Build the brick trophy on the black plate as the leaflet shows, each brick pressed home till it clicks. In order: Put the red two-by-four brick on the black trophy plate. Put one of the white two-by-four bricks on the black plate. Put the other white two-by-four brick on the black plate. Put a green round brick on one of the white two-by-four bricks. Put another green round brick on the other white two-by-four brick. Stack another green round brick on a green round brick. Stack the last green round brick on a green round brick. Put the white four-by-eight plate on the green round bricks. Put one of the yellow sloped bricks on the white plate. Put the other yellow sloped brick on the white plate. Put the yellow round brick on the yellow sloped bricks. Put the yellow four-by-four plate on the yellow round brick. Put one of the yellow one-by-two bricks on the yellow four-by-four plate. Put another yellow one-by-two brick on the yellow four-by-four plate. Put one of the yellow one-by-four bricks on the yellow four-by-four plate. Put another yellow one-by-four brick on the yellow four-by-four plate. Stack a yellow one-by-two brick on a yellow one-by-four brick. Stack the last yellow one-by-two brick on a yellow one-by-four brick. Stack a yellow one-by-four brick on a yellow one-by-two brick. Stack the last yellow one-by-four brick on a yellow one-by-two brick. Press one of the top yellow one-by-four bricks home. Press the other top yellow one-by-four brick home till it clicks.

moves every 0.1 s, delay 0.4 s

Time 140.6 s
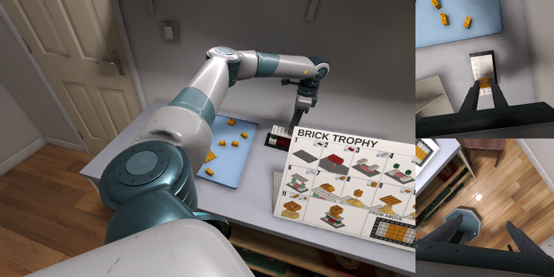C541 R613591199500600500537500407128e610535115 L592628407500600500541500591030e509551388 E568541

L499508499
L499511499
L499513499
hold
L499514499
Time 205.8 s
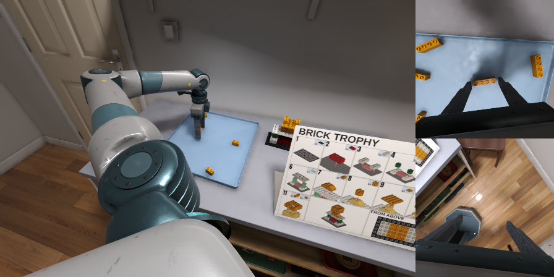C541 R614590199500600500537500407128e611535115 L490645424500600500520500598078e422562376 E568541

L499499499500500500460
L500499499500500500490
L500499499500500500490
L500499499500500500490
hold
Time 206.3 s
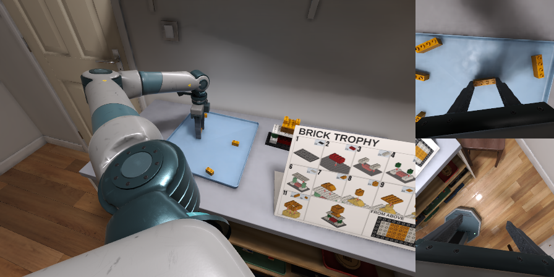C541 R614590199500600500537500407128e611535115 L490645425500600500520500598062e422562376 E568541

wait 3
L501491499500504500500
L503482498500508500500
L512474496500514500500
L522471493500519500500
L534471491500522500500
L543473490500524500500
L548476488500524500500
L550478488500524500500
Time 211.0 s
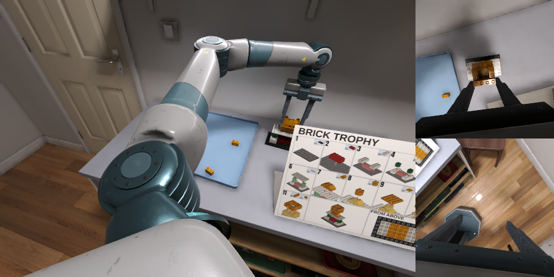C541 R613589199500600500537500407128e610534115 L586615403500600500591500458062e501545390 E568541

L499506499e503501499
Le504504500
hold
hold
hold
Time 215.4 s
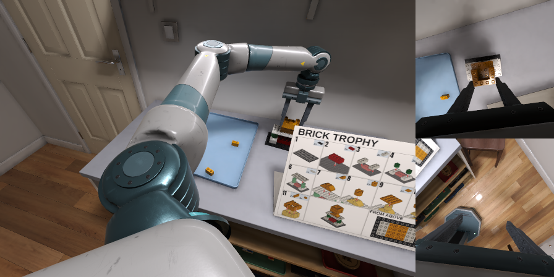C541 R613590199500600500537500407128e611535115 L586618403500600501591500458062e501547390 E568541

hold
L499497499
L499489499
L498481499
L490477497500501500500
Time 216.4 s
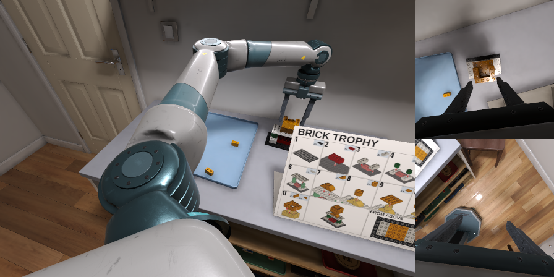C541 R613590199500600500537500407128e610535115 L583612402500600500590500457071e498546391 E568541

L435511485499502501460
L434512485499503501467
L434512485
L434512486499502501500
L434512486500502501500
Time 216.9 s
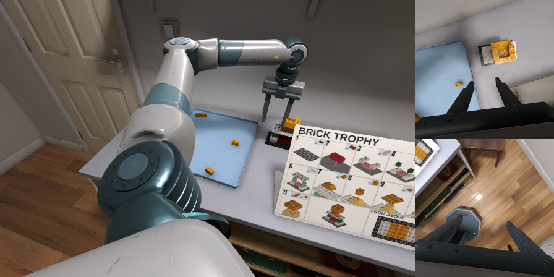C541 R613589199500600500537500407128e611534115 L559612398501600501589500455033e474547392 E568541

L434512485500502500500
L434512485500502500500
L434512485499502500500
L434512485499502501500e442518470
L435512485499502501500e441518466
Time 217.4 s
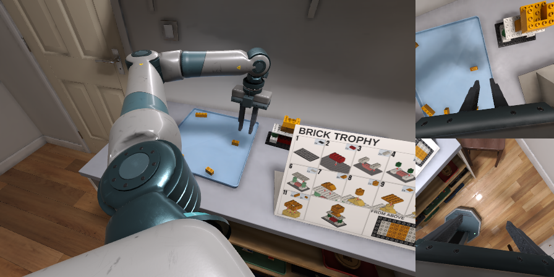C541 R613589199500600500537500407128e611534115 L531618392500600501588500452030e446555387 E568541

L435512485500502501500e444520462
L435512485500502501500e445517458
L435512486500503500500e446514453
L435513486e448513449
L437515486500502500500e452512447
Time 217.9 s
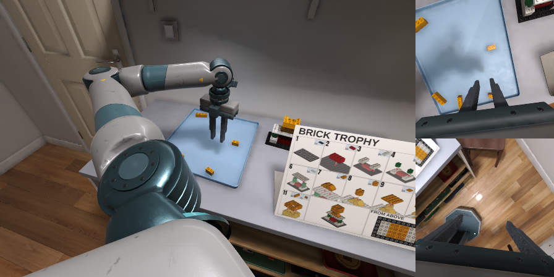C541 R613589199500600500537500407128e611535115 L506623388501600500586500449030e424561377 E568541

L441518487500502501500e457510448
L453521489500502501500e469507458
L467523492500502501500e480507470
L482520495e489504483
L492515498500501500500e495503492
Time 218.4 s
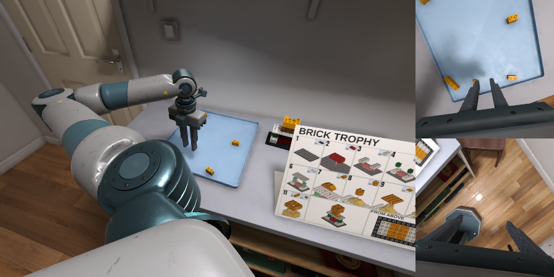C541 R614589199500600500537500407128e611535115 L477630382501600500584500446030e397569352 E568541

L497508499
hold
hold
hold
hold
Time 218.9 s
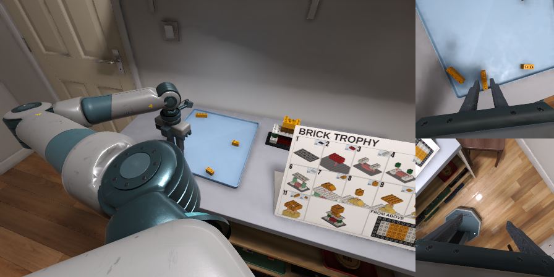C541 R614590199500600500537500407128e611535115 L468639380500600500583500444030e391571344 E568541

hold
L500499500
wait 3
L500503500500501500500
L500507500
L500513500
L499515499
L499513499e501504500
L499510499e502506500
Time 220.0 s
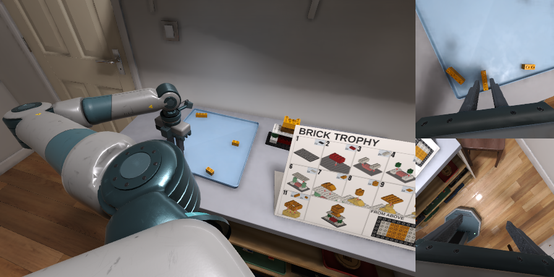C541 R614590199500600500537500407128e611535115 L468639380500600500583500444030e391571344 E568541

Le501504500
hold
hold
L500499499500500500470
hold
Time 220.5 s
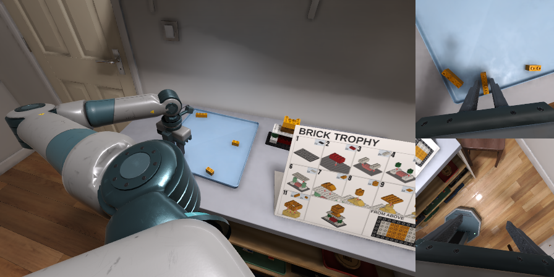C541 R614590199500600500537500407128e611535115 L468645380500600500583500444030e391572344 E568541

hold
hold
hold
hold
L499489499500499500500
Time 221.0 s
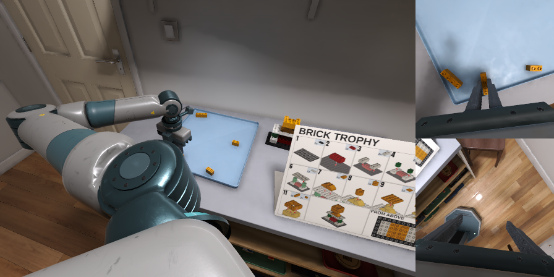C541 R614589199500600500537500407128e611535115 L468645380500600500583500444014e391572344 E568541

L502479500500497500500
L513469503500490500500e509496514
L527466507500484500500e519496528
L543468512500479500500e532496543
L554473516500477500500e544492553
L561477518500477500500e551489556
L564480519500477500500e554486554
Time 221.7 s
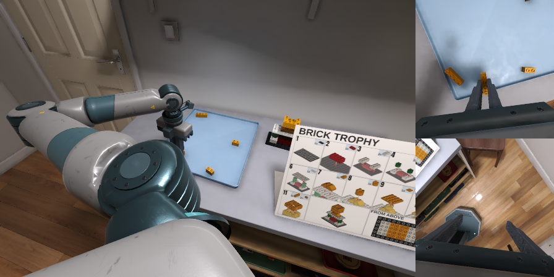C541 R614590199500600500537500407128e612535115 L471638381500600500586500449014e392571346 E568541

L565482519501476499500e557482550
L565482518501476499500e558481545
L565482518501476499500e560479541
L565481518500477499500e562478537
L565482519500477500500e564478532
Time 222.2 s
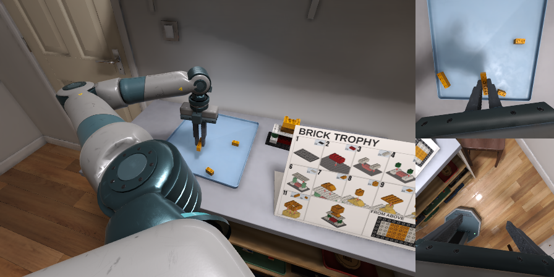C541 R614590199500600500537500407128e611535115 L494628388499600499598501481014e410567366 E568541

L565482518500477500500
L565482518501476500500
L565482518501476499500
L565482518501476499500
L565482518501477499500e565478511
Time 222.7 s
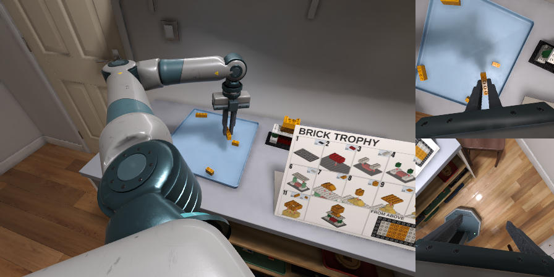C541 R613590199500600500537500407128e611535115 L525620397499600499598501519014e441557386 E568541

L566482518501477499500
L566481519501477499500
L565481519501477500500
L565482519501477500500
L564485518502477500500
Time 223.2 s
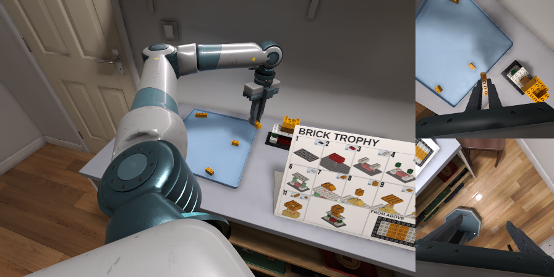C541 R613590199500600500537500407128e611535115 L550614404499600499587501549014e464550391 E568541

L561489517502476499500
L551498514502476499500
L538507511501477499500
L521512507501483499500e528503493
L508512504501489499500e514503497
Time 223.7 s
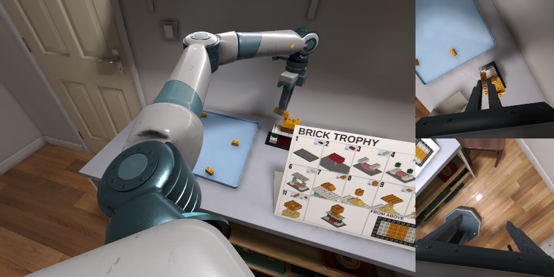C541 R613590199500600500537500407128e611535115 L579607412499600499565501576014e494542391 E568541

L501507501
L499503499500498500500
L499500499
hold
hold
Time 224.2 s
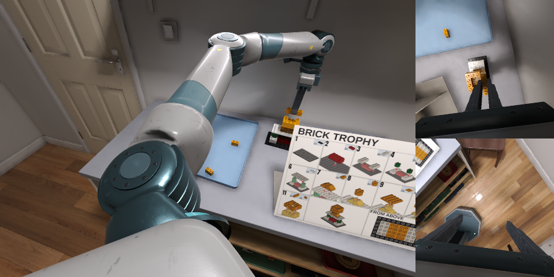C541 R613590199500600500537500407128e610535115 L591610416500600500542500591014e511542387 E568541

hold
hold
hold
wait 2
L498498499
hold
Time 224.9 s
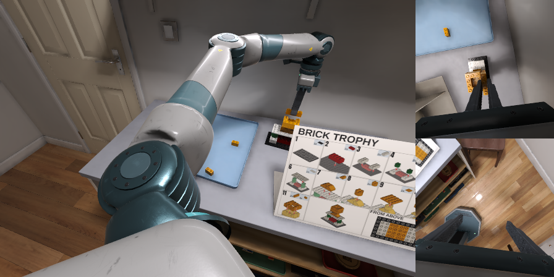C541 R613590199500600500537500407128e610535115 L592611416500600500542500591014e511542387 E568541

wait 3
L499503498
L499507498
L499510498
L499510498
L499509498
L498508498
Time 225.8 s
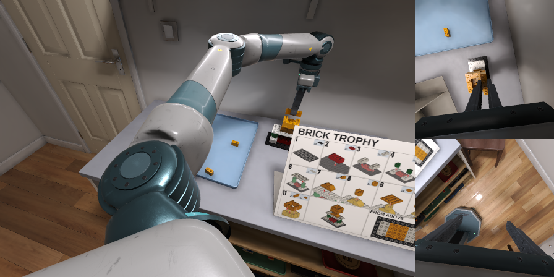C541 R613590199500600500537500407128e610535115 L591611416500600500542500591014e511542387 E568541

L498506498
L499504498
L499504499
L500504499
L500505499
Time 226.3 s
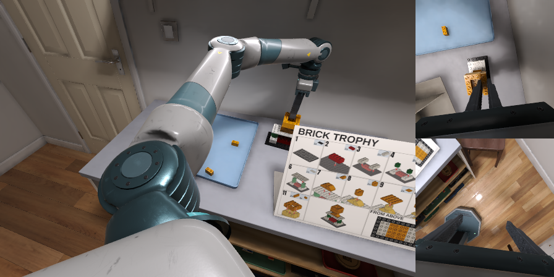C541 R613590199500600500537500407128e610535115 L591616415500600500542500591014e510545387 E568541

L499505499
hold
hold
hold
hold
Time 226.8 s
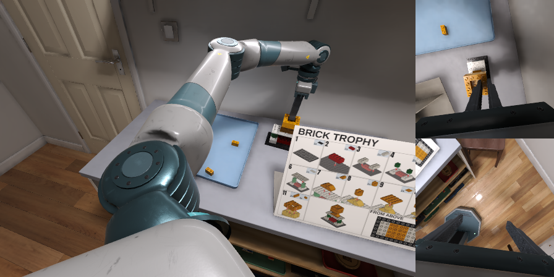C541 R613590199500600500537500407128e611535115 L591617415500600500542500591014e511545388 E568541

L499503499
L499504499
L499505499
hold
L499505499
L499505499500500500500
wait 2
L499502499
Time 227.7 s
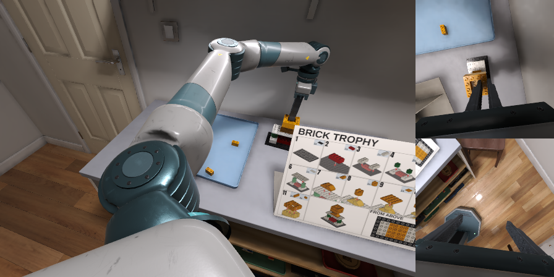C541 R613590199500600500537500407128e611535115 L591618415500600500542500591014e511546388 E568541

L499500499
hold
L499500499500500500510
L499500499500500500509
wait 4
L499497499
L499489499
L499480499500501500500
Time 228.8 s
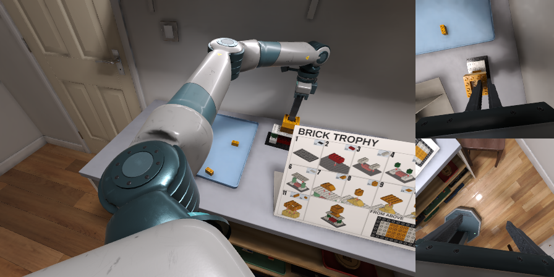C541 R613590199500600500537500407128e611535115 L591618415500600500542500591019e510546388 E568541

L497472499500507500500
L494469498500514500500
L487473497500520500500
L480479495500522500500
L471490494500523500500
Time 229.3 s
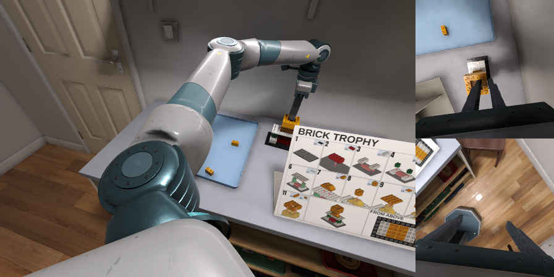C541 R613590199500600500537500407128e610535115 L591614415500600500542500591023e510544387 E568541

L464500493500523500523
L459509493500523500500e460506508
L457515493500523500500e459509507
L456519492499523500500e457509505
L457521492499523500500
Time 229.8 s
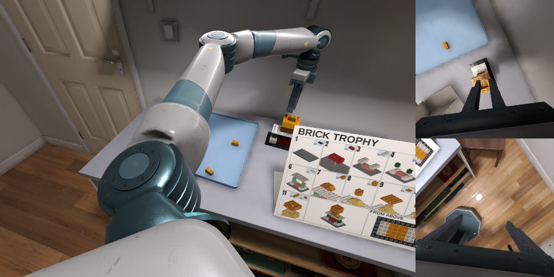C541 R613590199500600500537500407128e610535115 L584606414500600500567500574023e500542390 E568541

L457521492499522500500
L457521492500522500500
L457521492500522500500
L458521491500523501500
L458521492500523501500
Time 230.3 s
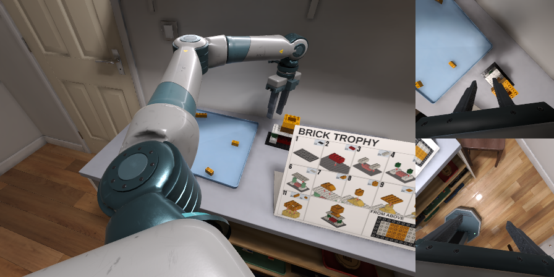C541 R613590199500600500537500407128e611535115 L566613411500600500588500547046e480546392 E568541

L458521492500523501500
L459522492499523500500
L460524492499523500500
L465524493500523500500
L471524494500523500500
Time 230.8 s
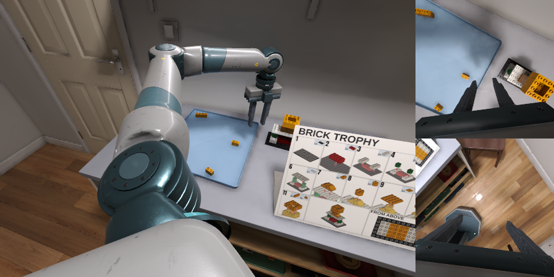C541 R613590199500600500537500407128e611535115 L550622409500600501598500519046e466551392 E568541

L480521496500523500500
L487519497500522500500
L493514498500517500500
L497510499500512500500
L499505499
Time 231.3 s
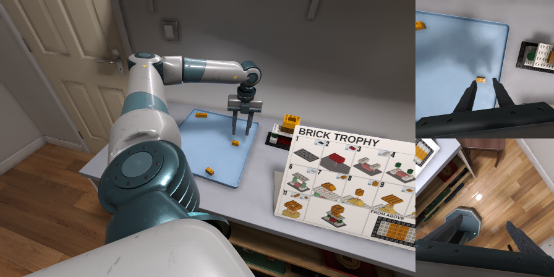C541 R613590199500600500537500407128e611535115 L533633406500600500598500481046e449556388 E568541

hold
L500500499
hold
hold
hold
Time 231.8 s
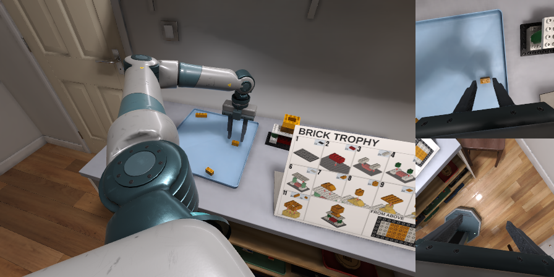C541 R613590199500600500537500407128e611535115 L531638406500600500592500461046e448556388 E568541

hold
hold
L500498499
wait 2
L500503499
L500507498500501500500
L500512498
L499514499
L499513499
L499510499
hold
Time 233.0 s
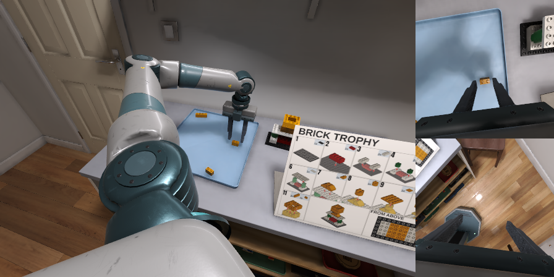C541 R613590199500600500537500407128e611535115 L531640406500600500592500461046e449556388 E568541

hold
hold
L500499499500500500460
L500499499500500500460
L500499499500500500469
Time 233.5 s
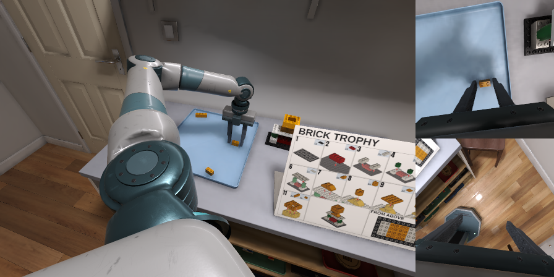C541 R613590199500600500537500407128e611535115 L531645406500600500592500460046e450557389 E568541

hold
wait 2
L500490499
L503480499
L514468499
L525461499
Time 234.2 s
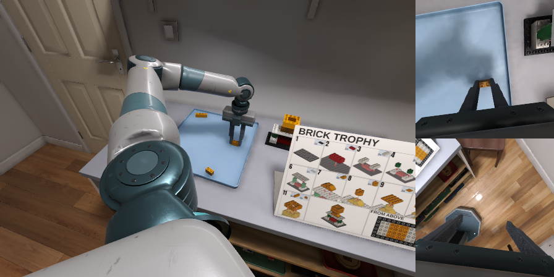C541 R613590199500600500537500407128e611535115 L531645406500600500592500460030e450557389 E568541

L538457498
Re501501501 L547457498e544485509
L552459498501501500500e552482509
L554460498e555481507
L554461498e555480504
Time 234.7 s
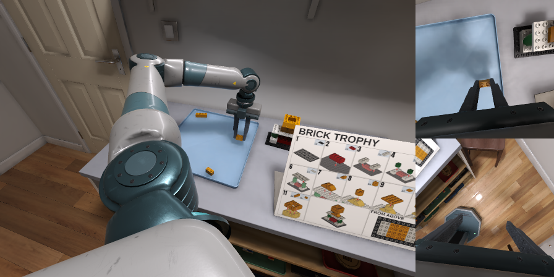C541 R613590199500600500537500407128e611535115 L538633406500600500592500460030e455555390 E568541

L555461498
L555462498500501500500
L555463498
L553470498
L548479498
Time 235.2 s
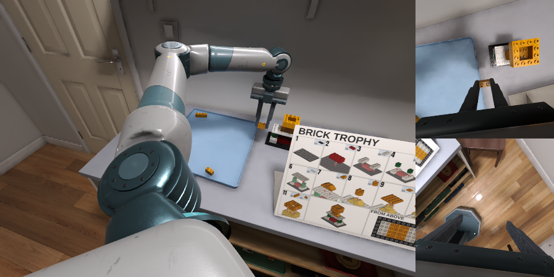C541 R613589199500600500537500407128e611535115 L561616405500600500592500460030e477546392 E568541

L537495498
L525508498
L513514499
L505512500
L501507500
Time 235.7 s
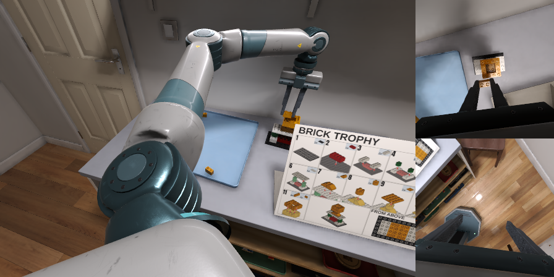C541 R613589199500600500537500407128e610534115 L581605404499600499591500459030e496540390 E568541

L499503499
hold
hold
hold
L499500499500501500500
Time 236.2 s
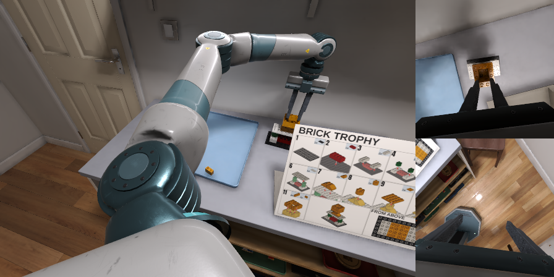C541 R613589199500600500537500407128e610534115 L586609404500600500591500459030e502542389 E568541

L499501499
L499502499
L499503499
L499504499
L499505499
hold
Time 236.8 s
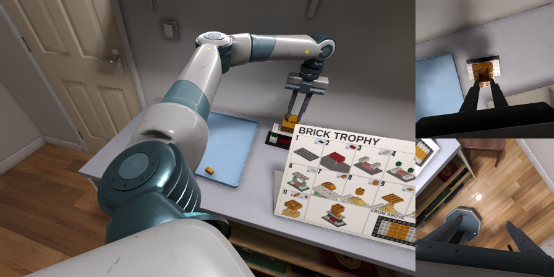C541 R613589199500600500537500407128e610534115 L586610404500600500591500458030e502542389 E568541

hold
hold
hold
L499503500
L499504500
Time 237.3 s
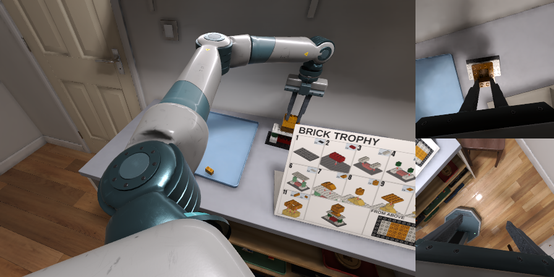C541 R613589199500600500537500407128e611534115 L586612404500600500591500458030e502543390 E568541

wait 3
L499502500
L499500500500500500510
L499500500500500500509
L499498499
L499489498
L498480498
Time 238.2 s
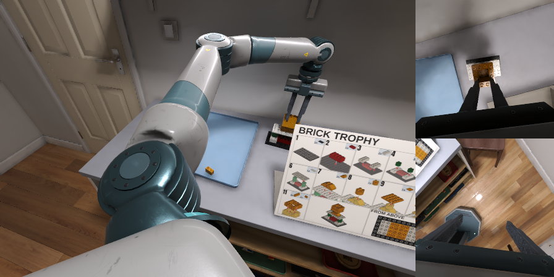C541 R613589199500600500537500407128e611535115 L587612404500600500591500458033e503543390 E568541

L491476495500502500500
L482478491500503500500
L467488484500504500500e468496505
L455499479500505500500
L446509474500505500500
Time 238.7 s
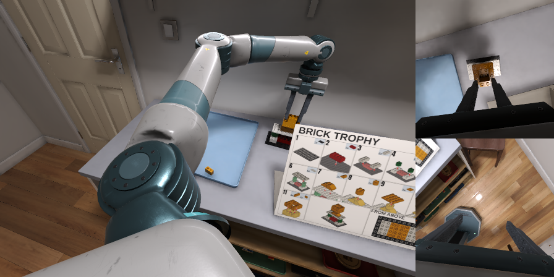C541 R613589199500600500537500407128e610534115 L586610404500600500591500458039e502542389 E568541

L442516473500505500507
L440518472500505500500
L440519471499505500500
L440519471499505501500
L440519471499505501500
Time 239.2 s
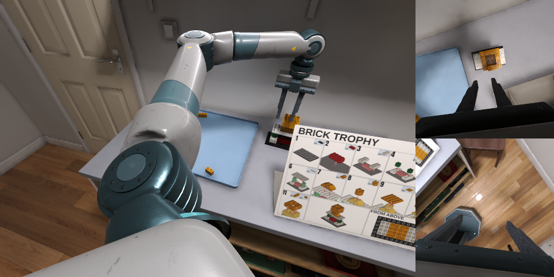C541 R613589199500600500537500407128e611535115 L570607397500600501588500452039e482544392 E568541

L440520472499505501500
L440520472499505501500
L441519472499505500500
L441519471499505500500
L441519471500504500500e446517477
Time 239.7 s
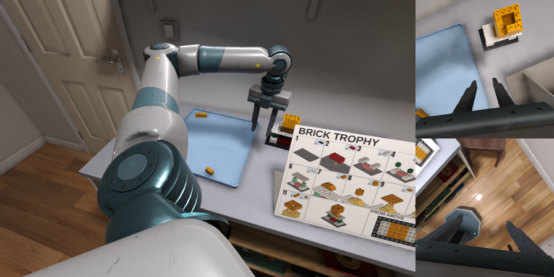C541 R613589199500600500537500407128e611535115 L545616385500600501584500446046e457552390 E568541

L442520471500504501500e446518475
L444522473500505501500e448519472
L448525475499505501500e450517470
L459526480499505500500
L471526485499504500500
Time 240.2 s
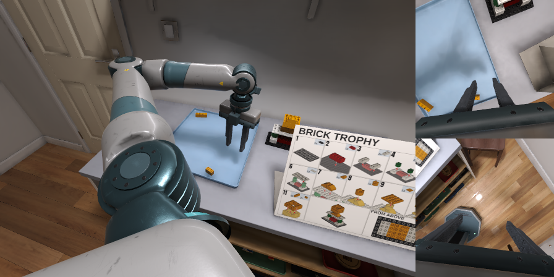C541 R613589199500600500537500407128e611535115 L520624374501600501580500440046e433559382 E568541

L484521492500504501500
L493515496
hold
hold
hold
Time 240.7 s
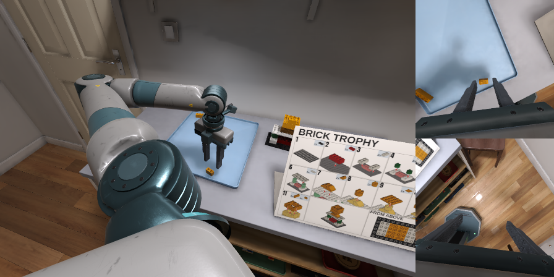C541 R614590199500600500537500407128e611535115 L503635366501600500576500435046e418565373 E568541

hold
hold
hold
L499500500
hold
hold
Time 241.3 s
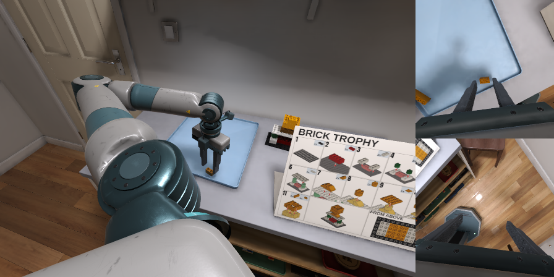C541 R614590199500600500537500407128e611535115 L501639365499600500575501433046e417565372 E568541

hold
L499503499
L499507499500501499500
L499512499
L500515499
L500513499
L500510499500500500500
hold
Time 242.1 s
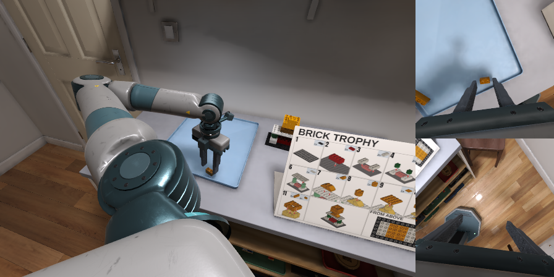C541 R614590199500600500537500407128e611535115 L501641365500600500574500433046e416564372 E568541

hold
hold
L499499500500500500460
L500499500500500500460
L500499500500500500468
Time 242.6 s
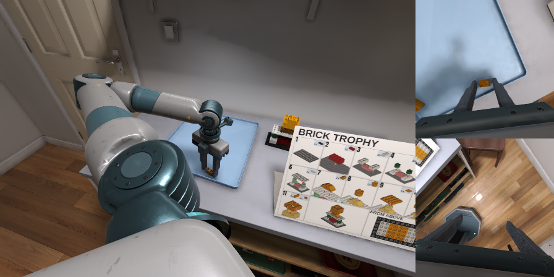C541 R614590199500600500537500407128e611535115 L501646365500600500574500433046e417564372 E568541

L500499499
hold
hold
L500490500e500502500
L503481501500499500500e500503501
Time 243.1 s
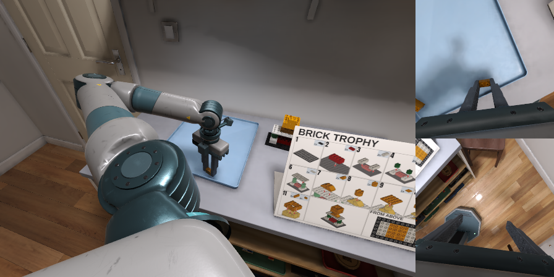C541 R614590199500600500537500407128e611535115 L501646365500600500574500433030e417564373 E568541

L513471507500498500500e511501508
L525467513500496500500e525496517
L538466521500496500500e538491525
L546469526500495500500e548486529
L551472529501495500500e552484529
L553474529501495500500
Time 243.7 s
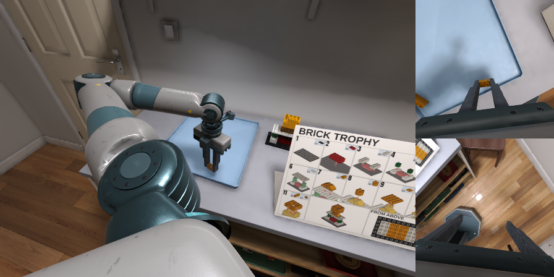C541 R614589199500600500537500407128e611535115 L505637367500600500575500434031e420564375 E568541

L554475529501496500500
L554475529501496499500
L554476529501496499500
L554476530501495499500
L554476530500495500500e555479511
